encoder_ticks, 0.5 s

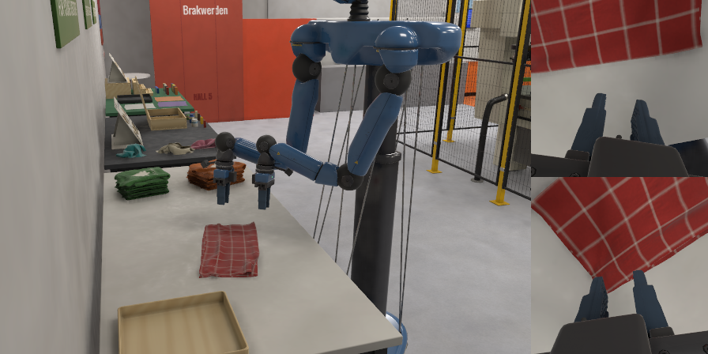R joints 7 3 114 6 -109 -132, 460 -238 127, 13 9 -99, 78 60 16, 30. L joints -54 14 99 -10 -113 -3, 361 -109 126, 12 10 -99, -78 -60 -16, 30. Torso joints 736. Base. Camera 1348 1299 800, -55 -78 -31, -82 58 0
2127,2077,3343,2121,803,547,30,1435,2205,3175,1936,763,2018,30,736,0,0,2048

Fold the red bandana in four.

2126,2077,3342,2121,803,548,30,1436,2205,3175,1936,763,2018,30,736,-26,-108,2153
